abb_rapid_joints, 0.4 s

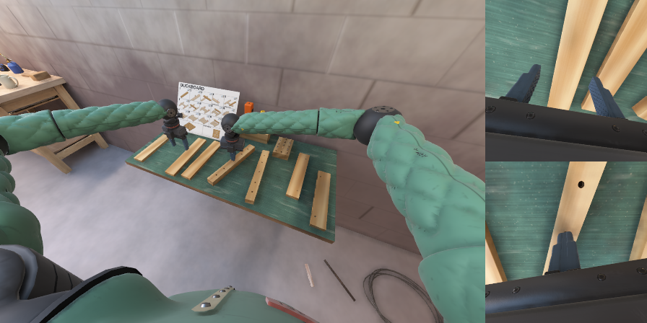R joints 85 10 -102 90 -96 77 -98, 727 178 55, 1 0 -100, 0 -100 0, 0. L joints 82 68 -94 104 84 -79 25, 729 466 91, 0 0 -100, -20 -98 0, 73. Torso joints 688. Base. Head 11 45. Camera 140 20 649, 69 13 -72, 18 -98 0
T_ROB_R: MoveAbsJ [84.9,10.1,-101.8,90.2,-96.2,76.8,-98.4], vmax, fine, tool0;
T_ROB_R: g_MoveTo 0.0;
T_ROB_L: MoveAbsJ [81.9,67.7,-94.1,104.0,83.8,-79.0,25.3], vmax, fine, tool0;
T_ROB_L: g_MoveTo 73.0;
Set_torso [687.7];
Set_base [0.0,0.0,0.0];
Set_head [10.6,45.3];

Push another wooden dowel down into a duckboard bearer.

T_ROB_R: MoveAbsJ [83.5,9.9,-102.7,89.1,-96.8,75.9,-99.0], vmax, fine, tool0;
T_ROB_R: g_MoveTo 0.1;
T_ROB_L: MoveAbsJ [81.9,67.5,-94.1,103.7,84.0,-79.1,25.1], vmax, fine, tool0;
Set_torso [685.7];
Set_head [10.5,45.3];
